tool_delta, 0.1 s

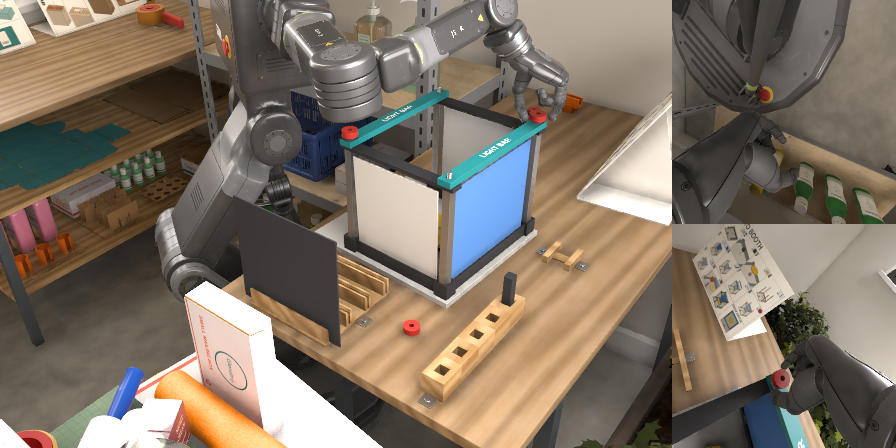R 338 560 1163, 0 100 0, 100 0 -4, 20, tips 15 22 124, 15 71 125, 7 43 74, -10 40 66, -22 39 59. L -217 1240 1803, -10 68 73, -30 -72 63, 27, tips 15 -17 124, 15 -76 126, 7 -44 74, -10 -40 66, -21 -39 59. Base. Camera 1629, -3 56 83, 100 5 0

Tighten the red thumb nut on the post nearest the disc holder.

R500500500500500489498t500503500i500497500m500500500r500500500l500500500 L500500500500500500499t500500500i500501500m500500500r500500499l500500500 B500500500
